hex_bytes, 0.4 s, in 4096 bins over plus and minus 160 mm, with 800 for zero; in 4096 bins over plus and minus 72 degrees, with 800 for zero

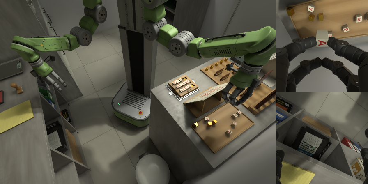R -521 617 540, 0 100 0, 89 0 -45, 126, tips 18 -74 147, 18 74 147, -18 74 147, -18 -74 147. L 391 529 337, 0 97 -24, 96 7 27, 13, tips 19 14 146, 18 -15 146, -18 -7 143, -18 7 143. Base. Camera 736, -3 80 60, 100 4 0

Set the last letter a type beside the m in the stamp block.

8048007FE800800800000800800800800800800800800800800800800C8D88F6AB93F7B893DFEF80080580E8007E380F80080080080080C809800800800
